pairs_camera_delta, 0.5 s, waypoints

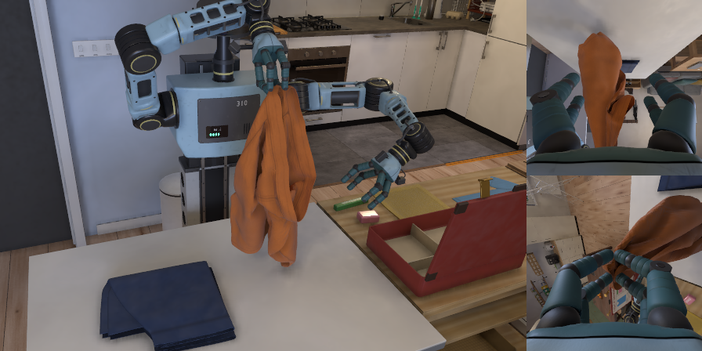R 30 -206 1106, 22 94 -24, -28 30 91, 0, tips 19 -8 128, 19 7 127, -19 8 127, -19 -8 128. L 264 45 1300, -74 67 5, 36 45 -82, 92, tips 19 54 131, 19 -54 131, -19 -54 131, -19 54 131. Base. Camera 1677, 4 -88 -47

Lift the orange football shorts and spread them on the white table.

R: position x=+0 y=-1 z=+0 rotation rx=-0.1 ry=+0.0 rz=+0.0 thumb thumb_x=+0 thumb_y=+22 thumb_z=-13 index index_x=+0 index_y=-30 index_z=-21 middle middle_x=+0 middle_y=-31 middle_z=-22 ring ring_x=+0 ring_y=+31 ring_z=-23 | L: grip=+1 thumb thumb_x=+0 thumb_y=+0 thumb_z=+0 index index_x=+0 index_y=+0 index_z=+0 middle middle_x=+0 middle_y=+0 middle_z=+0 ring ring_x=+0 ring_y=+1 ring_z=+0 | base forward=+0 left=+0 turn_left=+0.0
